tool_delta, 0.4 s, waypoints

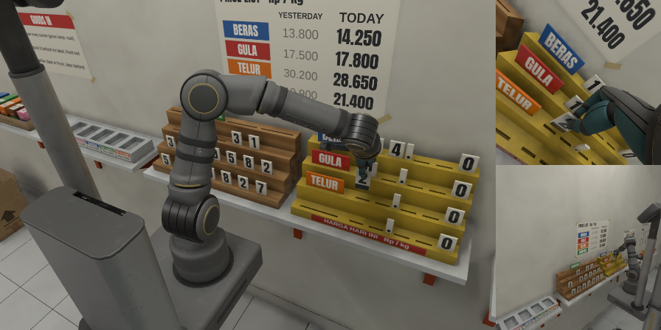R 244 558 725, 3 100 6, 57 -6 82, 0, tips 12 30 105, 14 44 106, 5 36 60. Base. Camera 1585, -5 57 82, 100 9 0

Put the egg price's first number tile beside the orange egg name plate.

R498507522499499501500t500504499i500500500m500500500 B500500500
